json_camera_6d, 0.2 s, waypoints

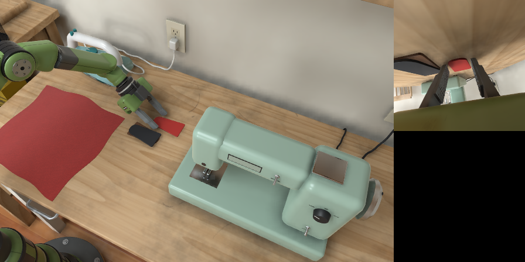R -118 -34 980, 62 67 41, 43 -73 54, 49. Camera 788, 2 -58 -81
{"arm": {"position": [-0.118, -0.034, 0.980], "rotation": [-0.654, 0.160, 0.739, 0.428, -0.728, 0.536], "gripper": 0.049}}

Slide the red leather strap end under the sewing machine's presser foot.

{"arm": {"position": [-0.117, -0.032, 0.982], "rotation": [-0.652, 0.155, 0.743, 0.436, -0.725, 0.534], "gripper": 0.028}}
